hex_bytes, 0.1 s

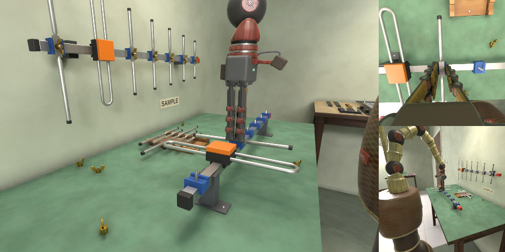R 120 146 491, -1 100 0, 49 0 87, 20. Base. Camera 246, 0 26 97, 100 0 0

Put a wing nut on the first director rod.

8157FE7B5800800800C85800800800
